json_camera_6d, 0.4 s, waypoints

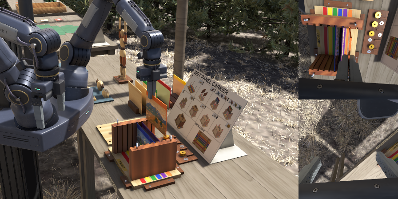R -292 47 1074, -2 91 41, 27 -39 88, 110. L 9 -16 1431, 0 93 36, 91 -15 39, 2. Base. Camera 1629, 2 -91 -41
{"right": {"position": [-0.292, 0.047, 1.074], "rotation": [-0.962, -0.133, 0.238, 0.271, -0.388, 0.881], "gripper": 0.110}, "left": {"position": [0.009, -0.016, 1.431], "rotation": [-0.417, -0.333, 0.846, 0.909, -0.149, 0.390], "gripper": 0.002}, "base": [0.000, 0.000, 0.000]}

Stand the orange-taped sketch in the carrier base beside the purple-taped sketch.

{"right": {"position": [-0.292, 0.047, 1.073], "rotation": [-0.962, -0.133, 0.238, 0.271, -0.387, 0.881], "gripper": 0.110}, "left": {"position": [0.008, -0.008, 1.436], "rotation": [-0.417, -0.333, 0.846, 0.909, -0.149, 0.390], "gripper": 0.000}, "base": [0.000, 0.000, 0.000]}
